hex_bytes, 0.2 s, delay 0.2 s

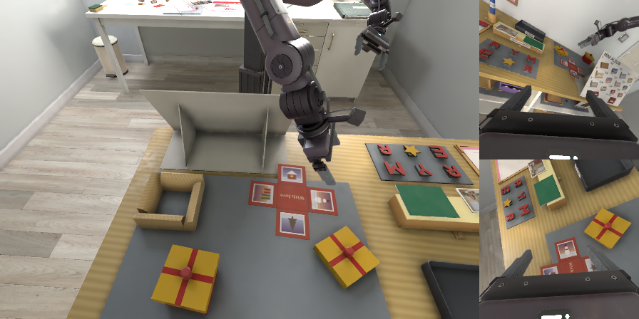R 234 428 392, 55 84 0, -29 20 -94, 110. L 506 397 895, -33 39 -86, -89 -43 15, 110. Base. Camera 631, 0 74 68, 100 0 0

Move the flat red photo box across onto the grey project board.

74982F99A78F663764000800800800800800800000800800800
